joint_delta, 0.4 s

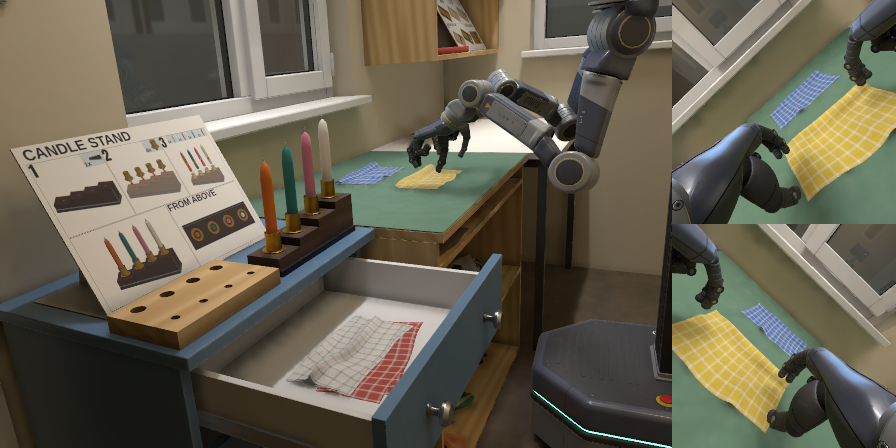R joints 33 34 -70 106 4 -80 41, 513 -72 825, 16 1 -99, 98 9 16, 48, tips 15 15 125, 23 78 126, 6 78 125, -10 40 66, -21 39 60. L joints 28 20 -41 107 10 -75 7, 525 129 825, 16 -3 -99, -96 21 -16, 48, tips 15 -15 125, 23 -78 125, 6 -78 125, -10 -40 66, -22 -39 59. Torso joints 505. Base. Camera 109 1563 1121, 42 -86 -29, -90 -42 -8

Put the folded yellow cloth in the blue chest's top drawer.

R490531514418520577501499t500500500m500499500r500500500l499500499 L464550504402509571522499t500500500m500501500l500500500 B500500500
